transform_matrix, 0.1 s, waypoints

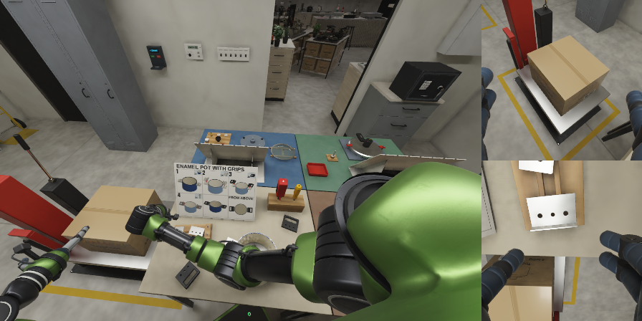R 565 85 989, -1 0 -100, -89 46 1, 75, tips 0 -47 146, 12 45 147, -12 45 147. L 562 367 1186, 82 22 -53, 25 -97 0, 126, tips 0 75 145, 12 -74 147, -12 -74 147. Base. Camera 104 -38 1768, 61 -35 -71, -50 -87 0
right matrix: -0.463 -0.886 -0.009 0.565 -0.886 0.463 0.002 0.085 0.002 0.009 -1.000 0.989; gripper: 0.075; thumb: 0.000 -0.047 0.146; index: 0.012 0.045 0.147; middle: -0.012 0.045 0.147
left matrix: 0.512 0.255 0.820 0.562 0.135 -0.967 0.216 0.367 0.848 0.000 -0.530 1.186; gripper: 0.126; thumb: 0.000 0.075 0.145; index: 0.012 -0.074 0.147; middle: -0.012 -0.074 0.147
base: 0.000 0.000 0.000

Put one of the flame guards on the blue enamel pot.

right matrix: -0.464 -0.886 -0.006 0.565 -0.886 0.464 0.002 0.070 0.001 0.006 -1.000 0.964
left matrix: 0.512 0.255 0.820 0.562 0.135 -0.967 0.216 0.368 0.848 0.000 -0.530 1.185
